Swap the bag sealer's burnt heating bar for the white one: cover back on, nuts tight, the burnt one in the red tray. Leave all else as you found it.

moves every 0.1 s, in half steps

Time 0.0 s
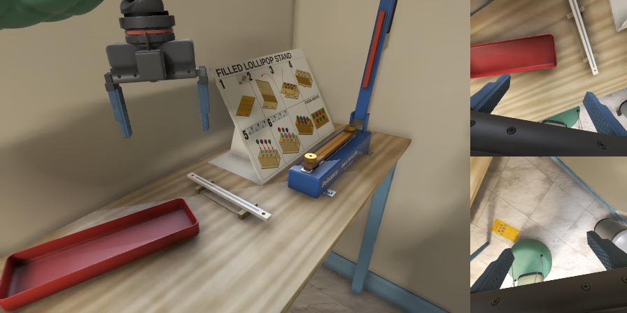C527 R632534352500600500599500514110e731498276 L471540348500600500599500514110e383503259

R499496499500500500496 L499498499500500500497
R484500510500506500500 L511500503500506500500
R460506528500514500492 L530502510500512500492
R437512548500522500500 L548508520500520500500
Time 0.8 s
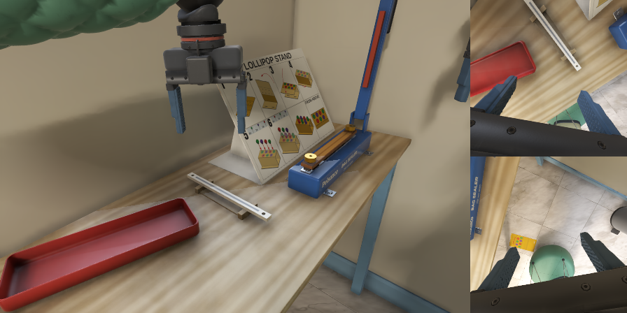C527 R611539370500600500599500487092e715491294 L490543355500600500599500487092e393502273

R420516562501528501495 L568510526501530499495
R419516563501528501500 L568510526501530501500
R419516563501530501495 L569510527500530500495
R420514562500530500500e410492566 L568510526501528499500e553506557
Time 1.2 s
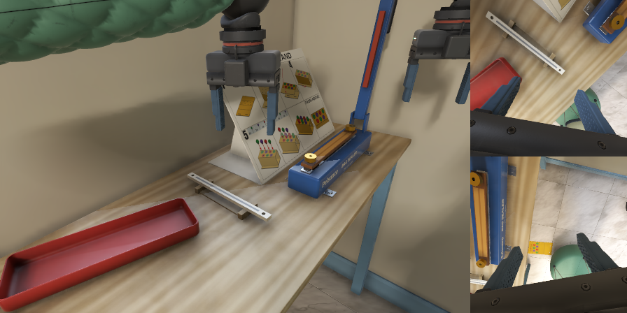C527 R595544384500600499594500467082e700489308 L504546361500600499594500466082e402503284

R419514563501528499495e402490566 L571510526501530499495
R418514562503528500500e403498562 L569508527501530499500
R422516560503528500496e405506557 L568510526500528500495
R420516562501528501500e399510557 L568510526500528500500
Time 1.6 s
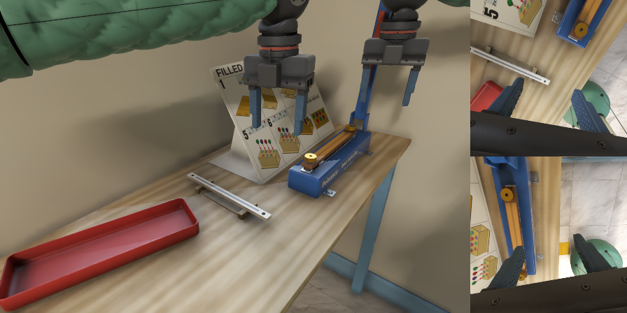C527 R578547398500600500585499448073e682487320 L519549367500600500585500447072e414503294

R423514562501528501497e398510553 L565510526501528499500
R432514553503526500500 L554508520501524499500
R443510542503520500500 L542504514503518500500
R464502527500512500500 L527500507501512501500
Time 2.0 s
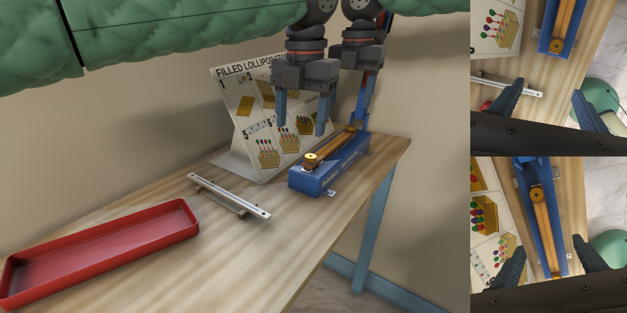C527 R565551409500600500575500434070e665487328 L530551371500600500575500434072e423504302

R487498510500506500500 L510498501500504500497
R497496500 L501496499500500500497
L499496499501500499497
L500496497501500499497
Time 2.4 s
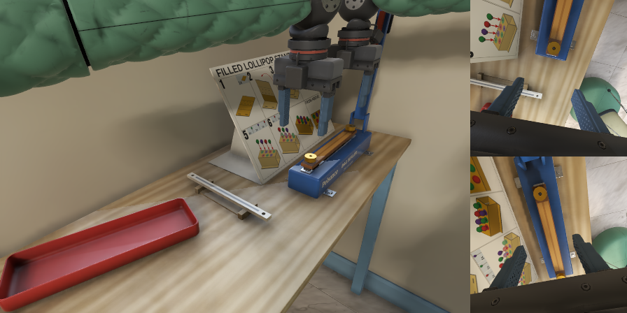C527 R564551409500600500574500433070e663487329 L530551371500600500574500433072e425504302

hold
hold
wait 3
R500494497 L499496496
R500494494 L499494496
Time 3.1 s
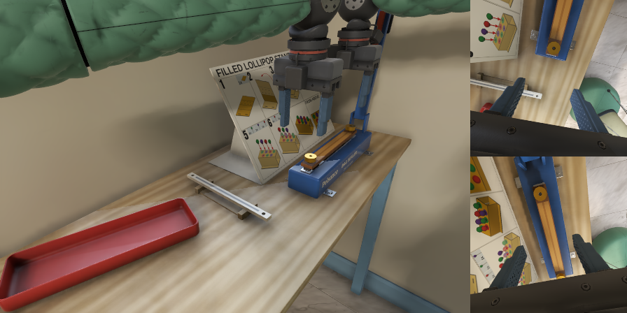C527 R564551409500600500574500433070e663487329 L530551371500600500575500433069e424504302

hold
R500496497
hold
hold
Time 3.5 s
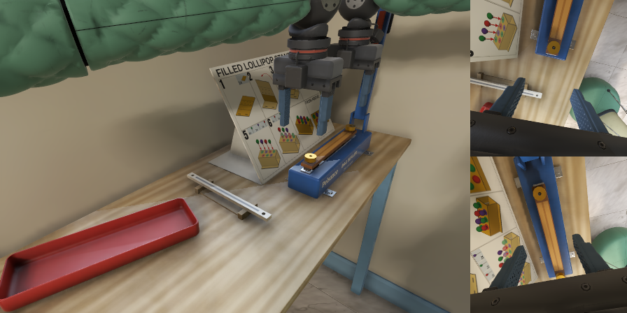C527 R564550409500600500574500433070e663487329 L530550371500600500575500433069e424504302

R508510509500520500494 L506510506500520500495
R518522521500540500487 L514522514500542500488
R527534530500554500500e487520510 L520534523499556501500e530530524
R529536533503562500493e486518511 L521538524500562500493e532530524
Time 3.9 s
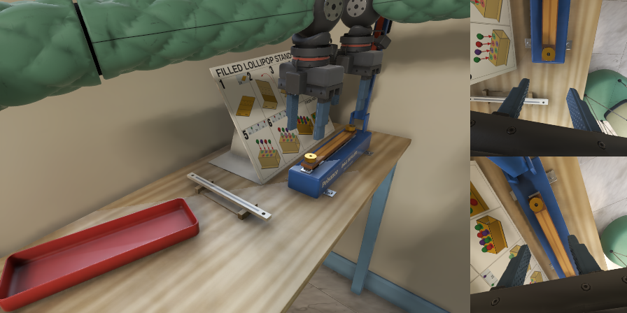C527 R568555413500600499556499417057e663489330 L533555374500600500556500417057e427507305

R531536534503566500500e486522511 L522538523500564500500e532532524
R531538534500566500492e483528514 L521540521500566500492e534536523
R527544530500562500500e483532514 L518546521501564501500
R521550524501556499496e483534514 L514550517503558500496
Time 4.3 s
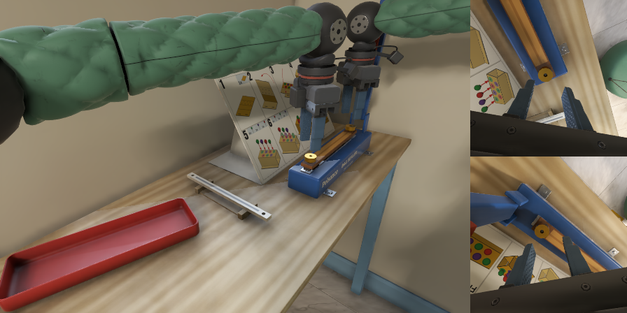C527 R574564420500600500513500401042e663492330 L537564379500600500513500401042e433512309

R513550513501542499500e483534514 L508550509501542499500
R504542504500526500500e482528513 L501542501500526500500
R499522499500512500500 L499524499500512500500
hold
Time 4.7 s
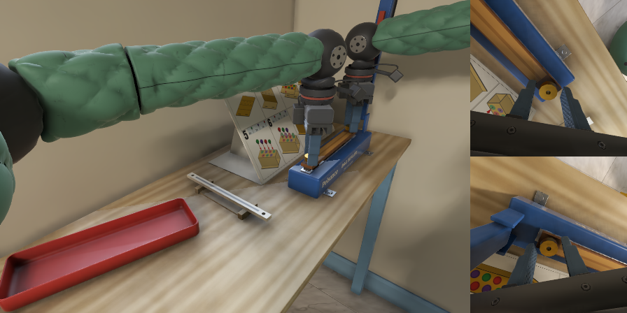C527 R576573423500600500491500400038e662495331 L538573381500600500491500400038e434517310

R499496496
hold
R500498497500500500475 L499498499500500500475
R499500499 L499500499
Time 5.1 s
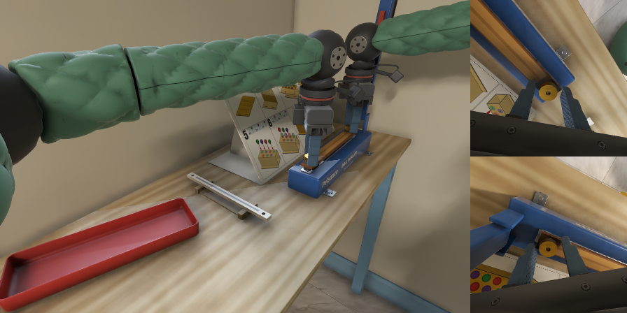C527 R576573422500600500491500400032e662495331 L539573381500600500490500400038e434517310

R499502499503496500500 L501502499500496500500
R497502497503478500500 L500500497501476499500
R497502497500454500500 L500500497501452499500
R499502496499422499500e487528510 L499500499500422500500
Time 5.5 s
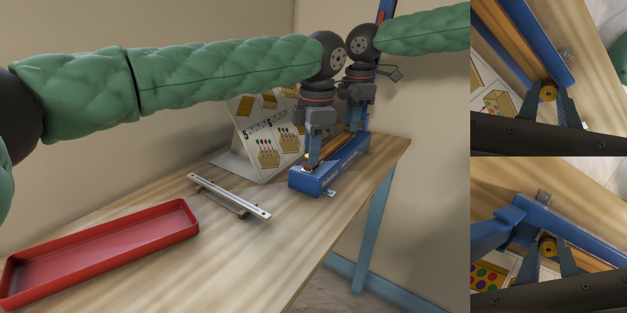C527 R576573423500600501506501400024e663496332 L539573381500600500507500400024e434518310

R500502497500396500500 L499500499500398500500e513502507
R500502497500386500500 L500500497500386500500
R500502497500384500500e490532510 L500500497500384500500e507504507
R499502496500382500500 L500500497500382500500
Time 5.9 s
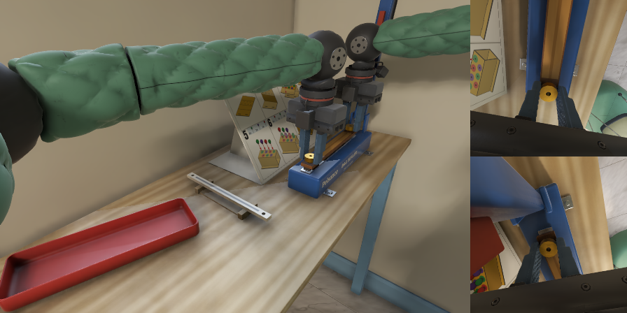C527 R576573423500600501574501433024e664500332 L539573381500600500574500433024e434517310

R499502496500384500500e487528510 L499500496500384500500e507504507
R499502496500386500500 L499500496500386500500
R499502496500394500510e486528511 L500500497500396500510e511502506
R499502496500450500508 L501500496500450500508
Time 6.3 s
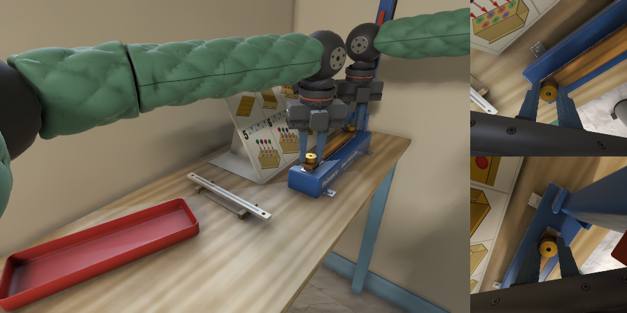C527 R576573423499600500600501506030e665503332 L538573381500600500600500507024e434515310

R499502496500518500500 L501500496500518500500
R500496497500572500500e480502508 L500500497500572500500
R499494499500600500500 L499496499500602500500
R497494497500612500500e477496508 L497496497500612500500e508512503
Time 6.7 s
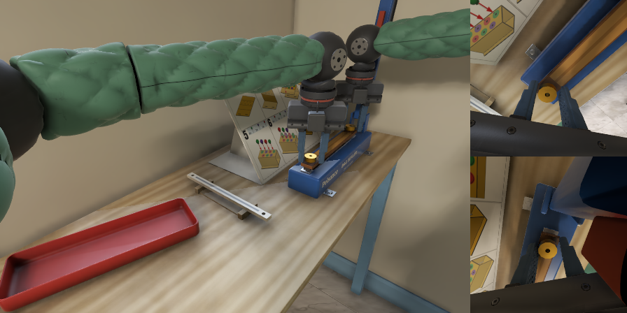C527 R576574422500600500595500470032e665501332 L539574381500600500595500469032e434516310

R499496499500616500500 L499498496500616500500
R500494500500616500500e477494506 L499496499500616500500e506514506
R500496497500614500500 L499498499500614500500
R500496497500614500500e477494506 L499496499500614500500e507514507
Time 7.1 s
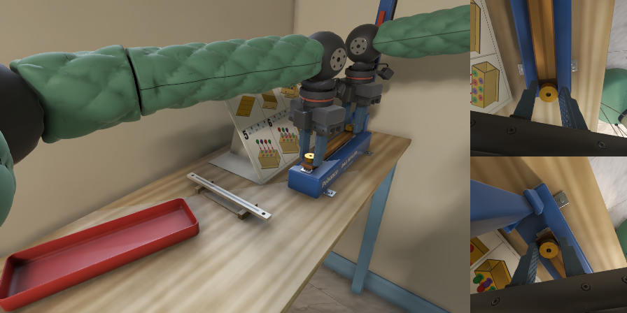C527 R576574422500600500541500409032e664498332 L539574381500600500541500409032e434518310

R500496497500604500481 L500498497500604500481
R499494499500546500500 L500496497500546500500
R497498497500480500500 L500498497500480500500e506504503
R497498497501428499500e489524508 L499496499500428500500
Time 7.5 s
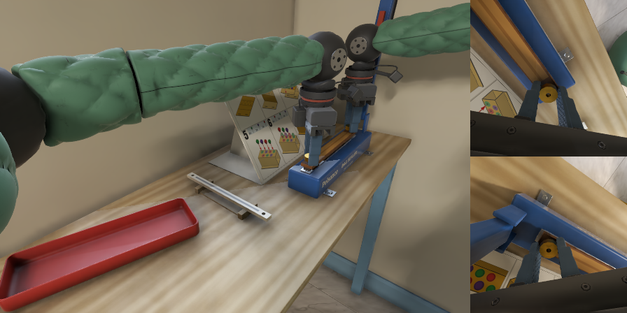C527 R576574423500600500507500400025e663497332 L539574381500600500507500400025e434518310

R497498497500398500500e487526510 L497496497500398500500
R497498497500386500500 L497496497501388499500
R499498496500384500500e490532510 L499496496500386500500
R499498496500382500500 L499496496500384500500
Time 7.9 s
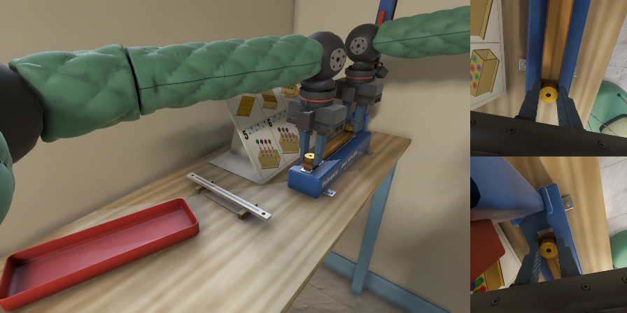C527 R576574423500600500574500433024e664500332 L539574381500600500575500433025e434517310

R499498496500384500500e487528510 L499496496500386500500e508502506
R499498496500382500500 L499496496500384500500
R499498496500392500510e489528508 L500496494500394500510
R499498496500450500508 L500496494500452500507
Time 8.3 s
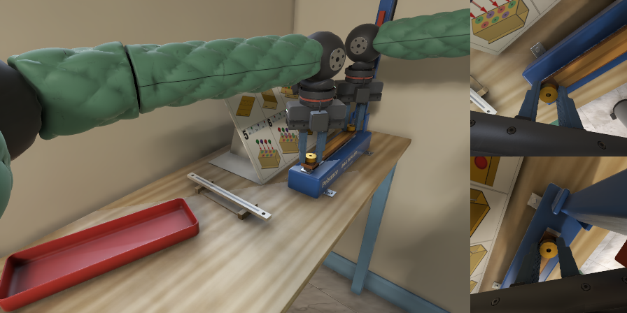C527 R576574423500600500600500506024e665503332 L538574381500600500600500507025e434516310

R499498496500518500500 L500496494500520500500
R500498497500570500500e479502507 L499496499500572500500e506510506
R499498499500600500500 L499498499500602500500
R497496497500610500500e479496507 L499498499500612500500e510514504
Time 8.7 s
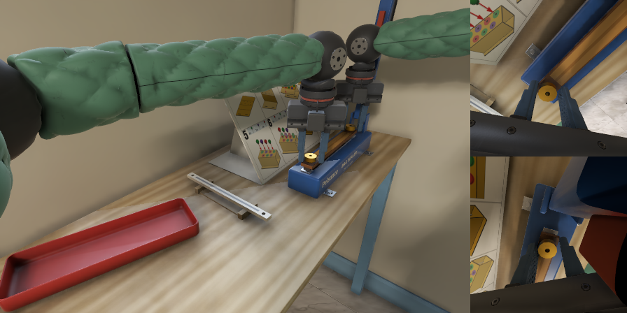C527 R576574422500600500595500469032e665501332 L539574381500600500595500468032e434516310

R499496499500614500500 L499498499500614500500
R499494499501614501500e479496507 L499496499500614500500e508514506
R499496499501616501500 L500498497500614500500
R500496497500614500500e476494507 L500496497500614500500e508514506
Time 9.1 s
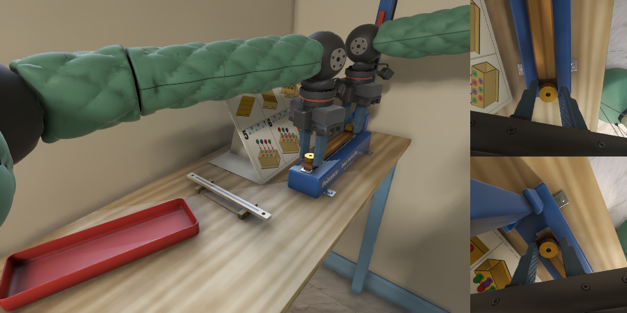C527 R576574422500600501541501409032e664498332 L539574381500600500541500409032e434518310

R500496497500602500488 L499498499500602500488
R499494499500548500500 L499496499500548500500
R497498497500482500500 L497498497500482500500e507506504
R499498496500428500500e486522511 L499498499500428500500
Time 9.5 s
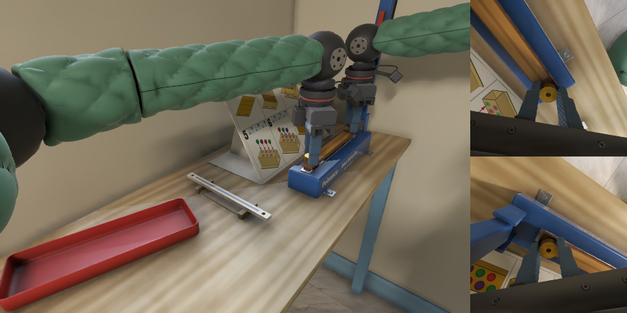C527 R576574423500600500507500400025e663497332 L539574381500600500507500400025e434518310

R499498496500398500500 L499498499500398500500
R499498496500386500494e490532510 L497498497500386500494
R499498496500384500500 L499498496501386501500e506504503
R499498496500382500500 L499498496501384501500
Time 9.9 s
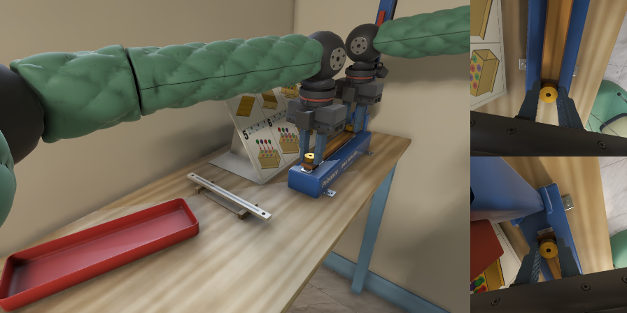C527 R576574423500600500574500433025e664499332 L539574381500600500574500433025e434517310

R499498496500384500500e487530510 L499498496500384500500e508502506
R499498496500382500500 L499498496500384500500
R499498496500394500510e484526510 L500498494500396500510e510502507
R499498496500454500507 L500498494500454500507
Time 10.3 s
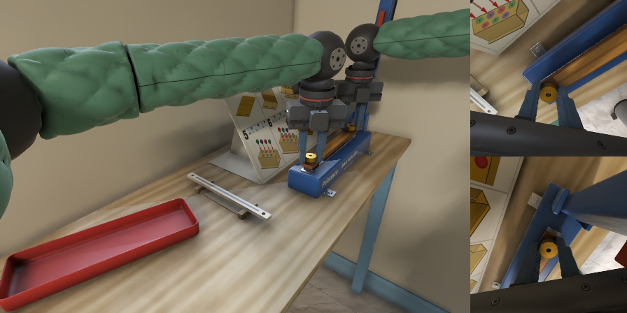C527 R576574423500600500600500507025e665503332 L538574381500600500600500507025e434515310

R499498496500518500500 L500498494500518500500
R500498497500572500500e480504508 L499496499500572500500
R499498499500600500500 L499496499500600500500
R499496499500614500500e479496507 L499498499500614500500e508514506
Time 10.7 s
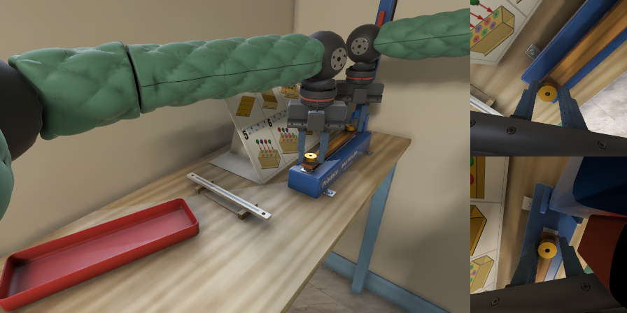C527 R576574422500600500595500468032e665501332 L539574381500600500595500468032e434516310

R499496499500614500500 L499498499500614500500
R499494499500616500500e477494506 L499496499500616500500e507512507
R499496499500616500500 L500498497500616500500
R500496497500616500500e476494507 L500496497500616500500e508514506
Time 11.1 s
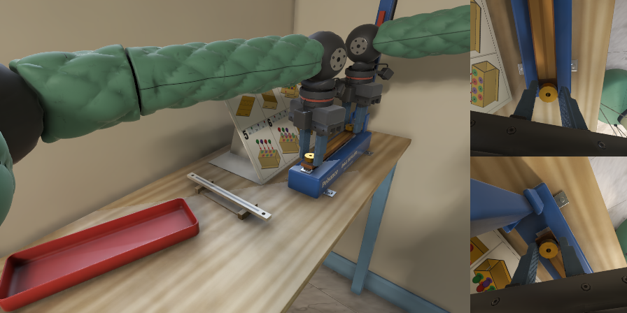C527 R576574423500600500542500409032e664498332 L539574381500600500542500409032e434517310

R500496497500604500488 L499498499500604500488
R497494497501546499500 L499496499500546500500
R497496497501482499500 L497498497500482500500
R497496497500428500500e487524510 L499496499500428500500e507502504
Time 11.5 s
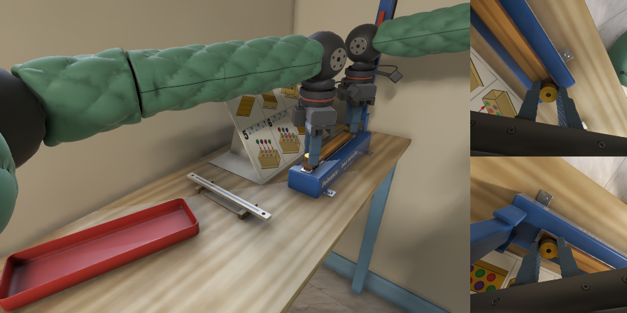C527 R576574423501600500507500400025e663497332 L539574381500600500507500400025e434519310

R497496497500398500500 L499496499500400500500
R499496496500388500494e490528510 L500496497500388500495e510500504
R499498496500384500500 L500496497500384500500
R499498496500386500500e487528510 L499496496500386500500e506502506
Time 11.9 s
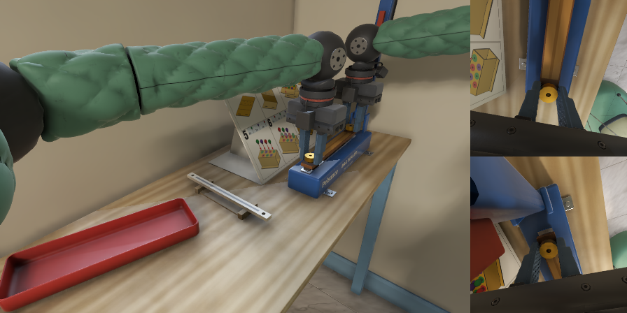C527 R576574423500600501574500433025e664500332 L539574381500600500575500433025e434517310

R499496496499384501500 L499496496500386500500
R499496496499384501500e486528511 L499496496500386500500e510502504
R499496496500390500500 L499496496500392500500
R499496496500428500500 L500496494500430500500
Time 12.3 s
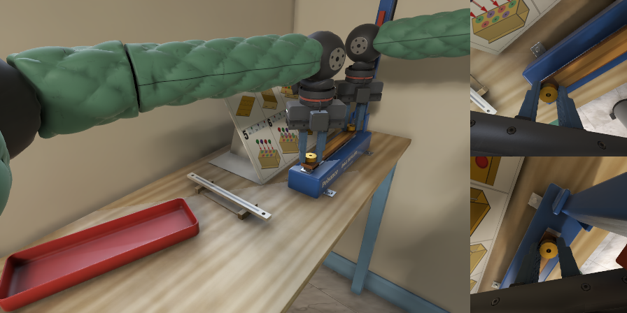C527 R576574423499600500600501508025e665503332 L538574381500600500600500508025e434515310

L500496494500474500500
hold
hold
R500496497500500500500 L500496497500500500500
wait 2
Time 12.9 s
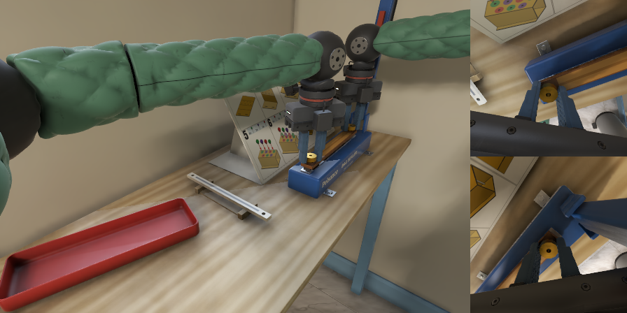C527 R576574423499600500598501520025e665504332 L538574381500600500598500521025e434515310

hold
R499496496500516500510 L500496497500518500510
R500496494500536500507 L501496496500538500507
R500496494499570499500e482506507 L501496496500570500500
R499496496499598499500e476496507 L500496497500600500500
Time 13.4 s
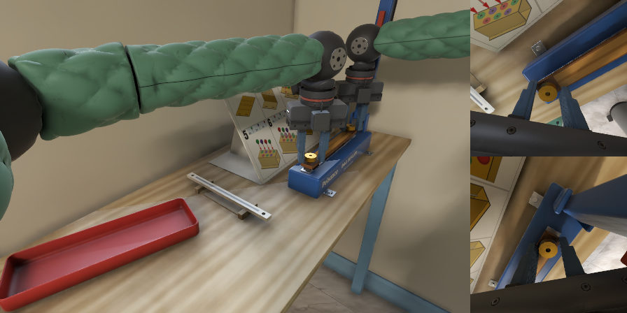C527 R576574422500600500600500494032e665503332 L539574381500600500600500494032e434516310

R499496499500612500500 L497496497500612500500
R499498499500616500500e479500507 L497498497500616500500e507514504
R499498499500616500500 L499498499500616500500
R499496499500614500500e479496507 L499496499500614500500e508512503
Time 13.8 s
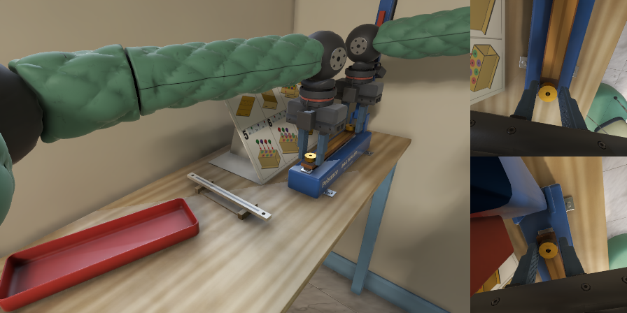C527 R576574422500600500564500423032e664500332 L539573381500600500563500423032e434517310

R500496497500614500500 L499498499500614500500
R500494497500604500488e480496506 L499496499500604500488
R500496497501548499500 L500498497500548500500
R499496499501480499500 L499496499500480500500
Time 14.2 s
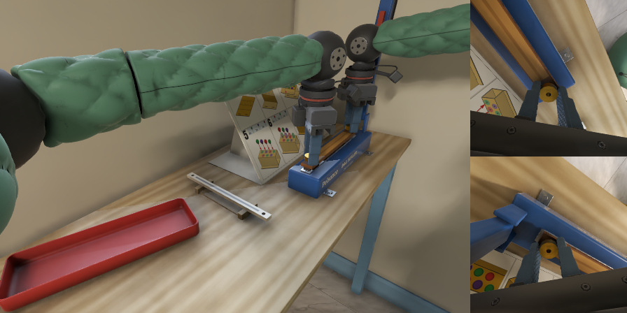C527 R576574423500600500505500400025e663497332 L539574381500600500505500400025e434519310

R497496497500428500500e487524510 L499496499500430500500e507502501
R497496497500402500500 L500496497500402500500
R497496497500390500494e489528508 L500496497500390500500e508500506
R499496496500390500500 L500496497500390500500
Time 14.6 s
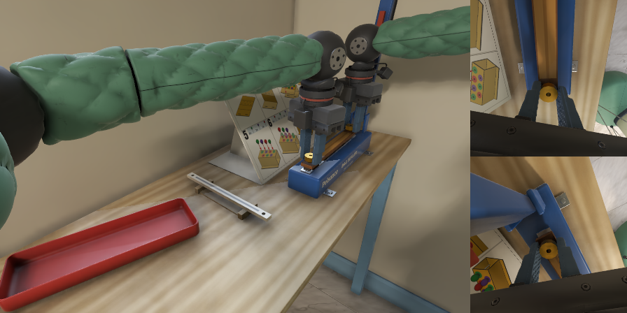C527 R576574423500600500562500422025e664500332 L539574381500600500562500421024e434517310

R499496496500388500500e487526510 L500496497500388500500
R499496496500390500500 L499496496500390500500
R499496496500388500500e484524510 L499496496500390500500e510500507
R499496496500400500510 L499496496500400500510
